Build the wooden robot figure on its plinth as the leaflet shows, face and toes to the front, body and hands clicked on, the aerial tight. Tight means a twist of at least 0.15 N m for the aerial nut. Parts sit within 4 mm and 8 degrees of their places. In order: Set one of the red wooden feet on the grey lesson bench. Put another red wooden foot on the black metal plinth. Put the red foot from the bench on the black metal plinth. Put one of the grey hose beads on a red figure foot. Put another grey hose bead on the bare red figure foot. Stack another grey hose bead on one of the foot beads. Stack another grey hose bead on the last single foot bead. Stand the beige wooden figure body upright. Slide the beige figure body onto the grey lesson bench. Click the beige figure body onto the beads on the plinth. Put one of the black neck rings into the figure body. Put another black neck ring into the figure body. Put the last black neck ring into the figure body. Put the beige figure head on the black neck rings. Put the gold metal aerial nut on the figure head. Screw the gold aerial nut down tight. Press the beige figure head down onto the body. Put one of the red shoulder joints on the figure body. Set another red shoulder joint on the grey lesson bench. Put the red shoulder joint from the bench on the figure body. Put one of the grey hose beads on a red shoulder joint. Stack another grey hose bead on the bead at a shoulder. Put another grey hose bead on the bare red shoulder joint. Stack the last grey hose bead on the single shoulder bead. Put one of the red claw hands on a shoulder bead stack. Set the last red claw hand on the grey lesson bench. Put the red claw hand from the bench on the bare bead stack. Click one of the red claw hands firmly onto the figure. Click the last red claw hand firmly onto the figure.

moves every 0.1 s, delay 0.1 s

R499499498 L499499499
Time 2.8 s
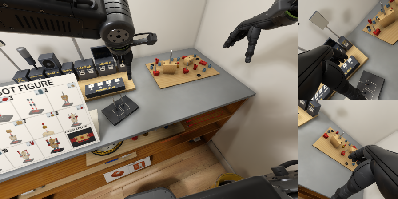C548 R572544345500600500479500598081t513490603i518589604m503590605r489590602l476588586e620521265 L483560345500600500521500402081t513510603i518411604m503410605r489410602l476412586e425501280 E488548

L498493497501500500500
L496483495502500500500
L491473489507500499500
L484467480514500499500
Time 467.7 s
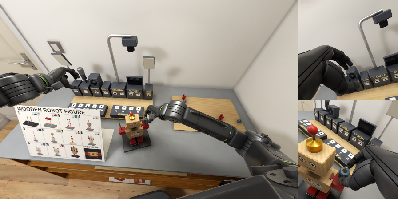C548 R499628335458590486474502597008t513524604i513553606m505537557r492535551l482534546e593602289 L425580352526586544519540410035t513485604i520437605m505437606r492467555l482467550e376543249 E488548

R501508499
hold
hold
hold
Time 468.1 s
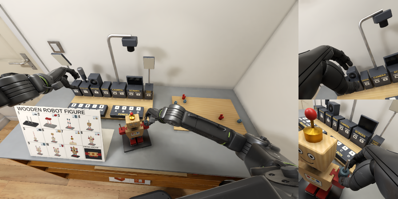C548 R499633335458590487474502597008t514524604i513553606m505537556r492535551l482534545e593604287 L425581352526586544519540410035t513485604i520437605m505437606r492467555l482467550e376543249 E488548

Rt500504499i500497499
Rt500501500i500499500
Rt500499500i500501500
Rt500499500i500501500
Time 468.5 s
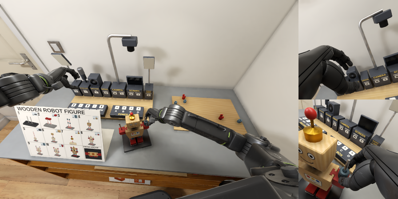C548 R499633335458590487474502597009t514523604i513554606m505537556r492535551l482534545e593604287 L425581352526586544519540410035t513485604i520437605m505437606r492467555l482467550e376543249 E488548

Rt500498500i500502500
Rt500498500i500503500
Rt500495500i500507500m500500501r500500501l500500501
Rt500496500m500499503r500500502
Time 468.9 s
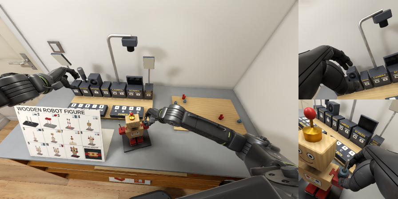C548 R499633335458590487474502597013t514521604i513556606m505537556r492535551l482534545e593604287 L425581352526586544519540410035t513485604i520437605m505437606r492467555l482467550e376543249 E488548

Rt499498500m500500504l500500502
Rt499499500m500500504r500500502l500500502
R501498499
R501491499m500500502r500500502l500500501
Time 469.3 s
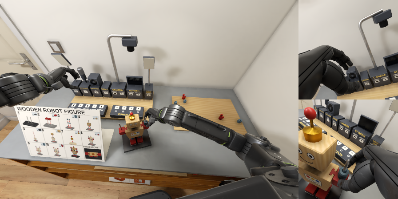C548 R499633335458590487474502597018t513518604i513562606m505536561r492535553l482534548e593604287 L425580352526586544519540410035t513485604i520437605m505437606r492467555l482467550e376543249 E488548

R501482499l500500501
R504470499
R510464500500502500500r500499501l501499502
R528474502500507500500
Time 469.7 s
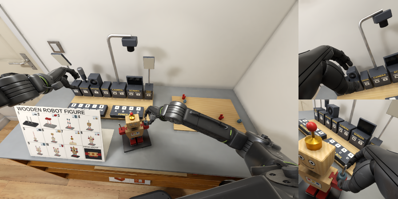C548 R500626335458590487475502597019t513518604i513562606m505536562r492535555l482534549e593602289 L425581352526586544519540410035t513485604i520437605m505437606r492467555l482467550e376543249 E488548

R548493504500513500500e536478483
R564509505500517500500
R570516506500519500500
R571518506500519500500
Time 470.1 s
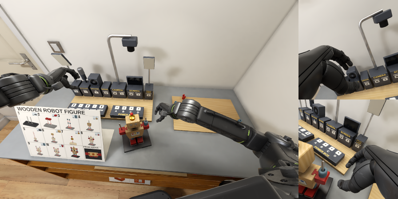C548 R515624337456590493489502599019t513518604i513562606m505536562r492534555l482533550e603596285 L425581352526586544519540410035t513485604i520437605m505437606r492467555l482467550e376543249 E488548

R570518507501519499500
R570518506501520499500
R569518506501520499500
R569518506500520499500
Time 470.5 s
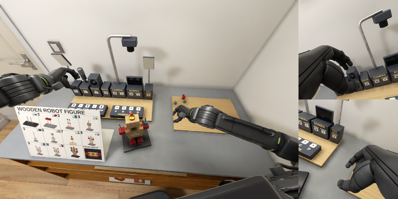C548 R538630339456590503511502599019t513518604i513562606m505536562r492534555l482533550e616585273 L425581352526586544519540410035t513485604i520437605m505437606r492467555l482467550e376543249 E488548

R569518506500519499500e520455488
R570518506500520499500
R570518506500520499500
R569518506500520499500
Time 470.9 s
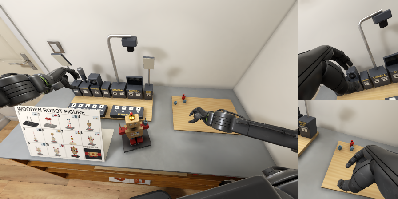C548 R561636342458590513533502594019t513518604i513562606m505536562r492534555l482533550e624570268 L425581352526586544519540410035t513485604i520437605m505437606r492467555l482467550e376543249 E488548

R569518506500520499500
R569517506500520499500
R569517506500520499500
R569517506500520499500
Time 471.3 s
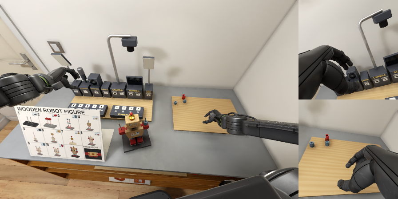C548 R584642345462590522553502585019t513518604i513562606m505536562r492534555l482533550e626558269 L425581352526586544519540410035t513485604i520437605m505437606r492467555l482467550e376543249 E488548

R569517505500520499500
R570517505501520498500
R570517505501520498500
R569518505500520498500
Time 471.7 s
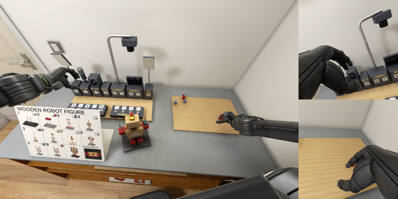C548 R607648347468590530570501571019t513518604i513562606m505536562r492534555l482533550e625555270 L425581352526586544519540410035t513485604i520437605m505437606r492467555l482467550e376543249 E488548

R569518506500520499500
R568518506500521499500
R568518506500520499500
R566518506500520499500
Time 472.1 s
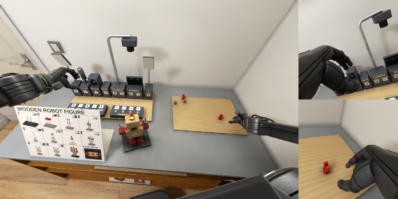C548 R630654350477590536584501554019t513518604i513562606m505536562r492534555l482533550e625562267 L425581352526586544519540410035t513485604i520437605m505437606r492467555l482467550e376543249 E488548

R563517506500519499500
R553515505500517499500
R540512504500513499500
R523507502500508499500
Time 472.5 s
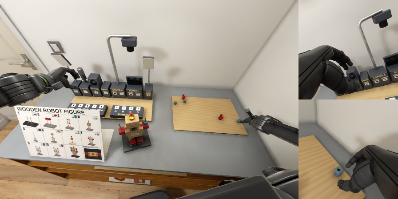C548 R651660352485590540594500535019t513518604i513562606m505536562r492534555l482533550e623574267 L425581352526586544519540410035t513485604i520437605m505437606r492467555l482467550e375543249 E488548

hold
hold
hold
hold
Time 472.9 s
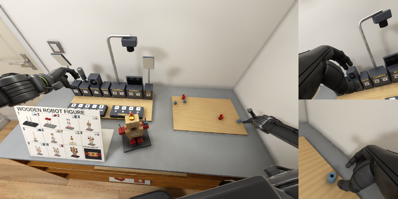C548 R655661352487591540595500531019t513518604i513562606m505536562r492534555l482533550e621578268 L425581352526586544519540410035t513485604i520437605m505437606r492467555l482467550e376543249 E488548

hold
hold
R498499499
hold
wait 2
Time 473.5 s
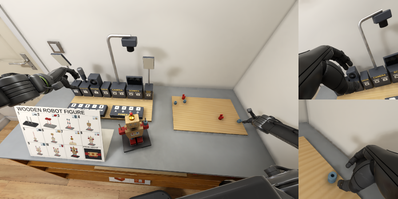C548 R655661352487591540595500530019t513518604i513562606m505536562r492534555l482533550e621578268 L425581352525586544519540410035t513485604i520437605m505437606r492467555l482467550e375543249 E488548

R496504506
R493510513
R491515516
R492517513
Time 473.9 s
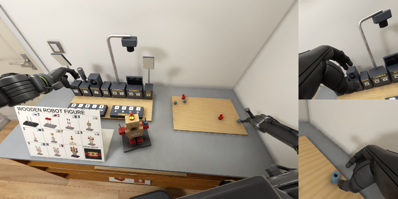C548 R654663355487591540595500531019t513518604i513562606m505536562r492534555l482533550e619581270 L425581352525586544519540410035t513485604i520437605m505437606r492467555l482467550e375543250 E488548

R495517507
R497516502
R499511500
hold
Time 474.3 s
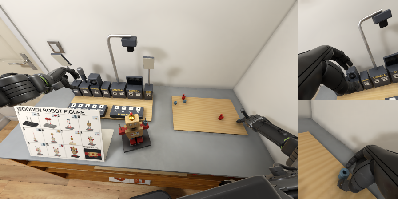C548 R652669358487591540595500531019t513518604i513562606m505536562r492534555l482533550e615588273 L425581352525586544519540410035t513485604i520437605m505437606r492467555l482467550e376543249 E488548

hold
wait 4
R500498498
hold
hold
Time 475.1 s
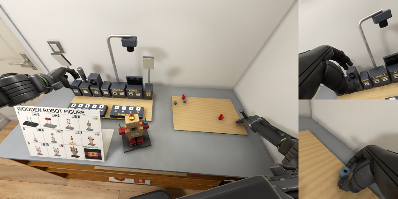C548 R652670358487591540595500531019t513518604i513562606m505536562r492534555l482533550e613589274 L425581352526586544519540410035t513485604i520437605m505437606r492467555l482467550e376543249 E488548

hold
Rt500502500i500496500
Rt500505500i500494500
hold
Rt500504500i500494500
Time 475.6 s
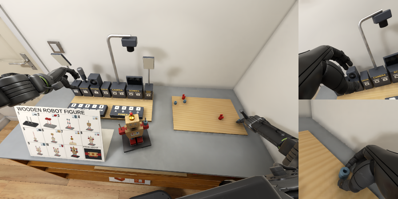C548 R652670358487591540595500531015t513519604i513559606m505536562r492534555l482533550e614589274 L425581352526586544519540410035t513485604i520437605m505437606r492467555l482467550e376543249 E488548

Rt500504500i500494500
Rt500504500i500494500
Rt500502500i500496499
Rt500504499i500495498m500500498r500500498l500500498
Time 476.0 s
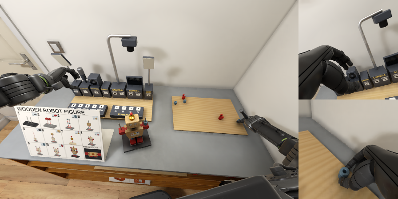C548 R652670358487591540595500531009t513523605i513554606m505536562r492534555l482533550e614589274 L425581352526586544519540410035t513485604i520437605m505437606r492467555l482467550e376543249 E488548

R500498499t500506499i501493498
R499490499t500505499i501494499m500500497r500500497l500500498
R495482498500499500500t500500501i500501501m500500502r500500502l500500501
R479476495500495500500t500502501i500499501
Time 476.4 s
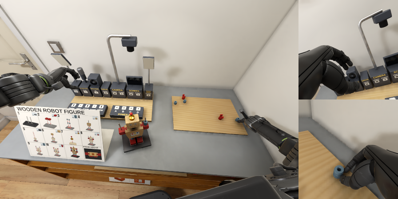C548 R652669358487591540595500530001t513528604i514547604m505536560r492534553l482533548e614588273 L425581352526586544519540410035t513485604i520437605m505437606r492467555l482467550e376543249 E488548

R462475492500491500500t500503501i500498501e521468484
R445475489500487500500t500506500i500496500
R439477489500485501500t500506500i501495500
R454484491t500506499
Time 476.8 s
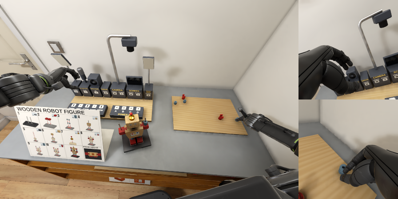C548 R643662356485591539593499538000t513531605i514545606m505536562r492534556l482533550e620579268 L425581352526586544519540410035t513485604i520437605m505437606r492467555l482467550e375543249 E488548

Rt500505498i501495498m500500499r500500499
R491497497t500506498i501494498m500500498r500500498l500500498
Rm500500497r500500497
R499499499500499500500t500506499i500498499
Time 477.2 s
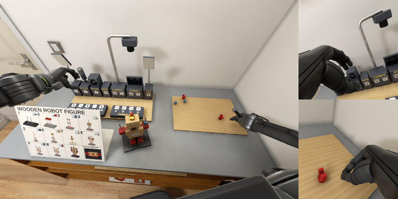C548 R631658354481591538589500546000t513533605i515541605m505536562r492534555l482533549e623573267 L425581352526586544519540410035t513485604i520437605m505437606r492467555l482467550e376543249 E488548

hold
Rt500505499i499499500m500500501r500500501l500500501
Rt500504499i500501500
Ri500501500m500500502r500500502
Rt500505499i500499500
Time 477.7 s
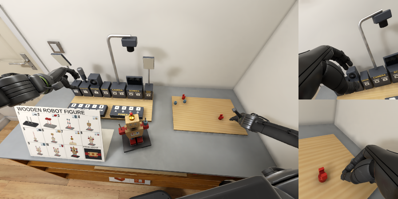C548 R631658354481591537588500547000t512533605i514542605m505536561r492534554l482533549e623573267 L425581352526586544519540410035t513485604i520437605m505437606r492467555l482467550e376543249 E488548

Rt500504499i501500500
Rt501505498i501498499
Rt501506498i501496498m500500499r500500499
Rt501507498i501494498m500500498r500501498l501500499
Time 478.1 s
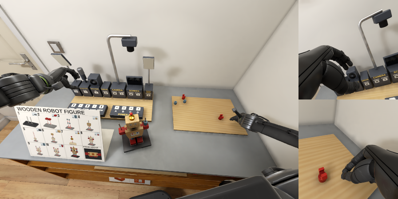C548 R631658354481591537588500547000t512535605i515544606m505536562r492534555l482533549e623573267 L425581352526586544519540410035t513485604i520437605m505437606r492467555l482467550e376543249 E488548

R501499498500501500500t500505498i500495498r500500498
R506500498500504500500t500498499i499502500m500501500r499500500
R512501498500508500500t500487500i498512501m500500502r500500502l500500501
R519503499500513500500t500482500i498518500r500500502
R524504499500516500500i499515500m500500502
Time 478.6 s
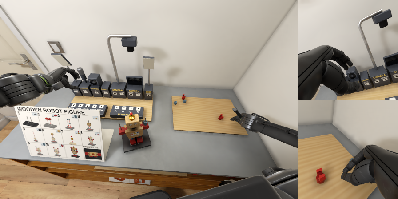C548 R633658354482591538590500544000t512532604i514547606m505537561r492534554l482533548e623574267 L425581352526586544519540410035t513485604i520437605m505437606r492467555l482467550e376543249 E488548

R528504500500518500500l500500501
R530503500500519500500
R530504499500520500500
R528504499500519500500
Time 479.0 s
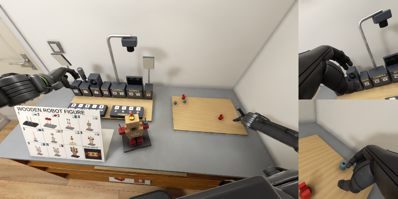C548 R642659355489591541597500526019t512517604i513562606m505537563r492534555l482533550e621578268 L425581352526586544519540410035t513485604i520437605m505437606r492467555l482467550e376543249 E488548

R523503499500515499500t501501500i500499499
R516502499500511499500
hold
hold
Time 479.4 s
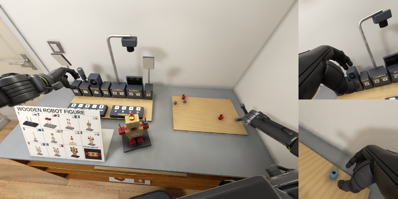C548 R650661355497591542600500507019t513517604i513561605m505537563r492534555l482533550e618583270 L425581352525586544519540410035t513485604i520437605m505437606r492467555l482467550e376543249 E488548

hold
hold
R499504507
R498509515
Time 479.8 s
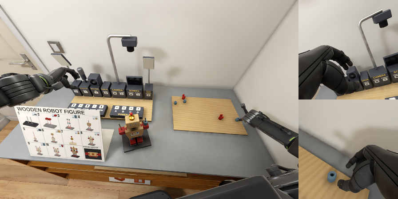C548 R651661355498591542600500505018t513518604i513561605m505537563r492534555l482533550e618584270 L425581352526586544519540410035t513485604i520437605m505437606r492467555l482467550e376543249 E488548

R497515518
R497517516
R498518509
R498517504
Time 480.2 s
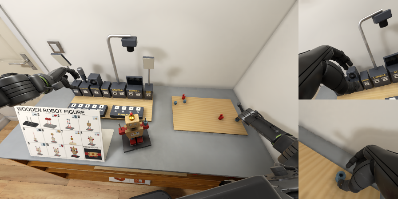C548 R651666360498591542600500505018t513518604i513561605m505537563r492534555l482533550e612590275 L425581352525586544519540410035t513485604i520437605m505437606r492467555l482467550e376543249 E488548

R499511500
hold
hold
hold
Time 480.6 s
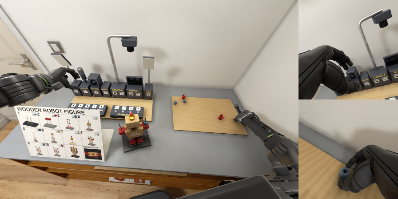C548 R651670361498591542600500505018t513518604i513561605m505537563r492534555l482533550e609594278 L425581352526586544519540410035t513485604i520437605m505437606r492467555l482467550e376543249 E488548

Rt500502500i500499500
Rt500504500i500497500
Rt500504500
Rt500504500i500497500
Rt500504500i500497500
hold
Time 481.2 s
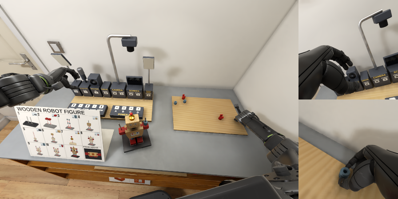C548 R651670361498591542600500505013t513522604i513558605m505537563r492534555l482533550e609594278 L425581352526586544519540410035t513485604i520437605m505437606r492467555l482467550e376543249 E488548

Rt500503500i500497500
Rt500503500
Rt500504500i500497500
Rt500502499i500498499m500500499
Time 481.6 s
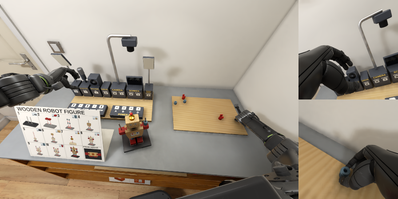C548 R651670361498591542600500505008t513525605i513556605m505537563r492534555l482533550e609594278 L425581352526586544519540410035t513485604i520437605m505437606r492467555l482467550e376543249 E488548

R499498499t500504499i500496499m500500497r500500498l500500498
R499490499t500505499i501495499
R497480498t500505499m500500497r500500497
R486470496501496500500m500500497l501501498
R470466493501491500500r500500498e528468479
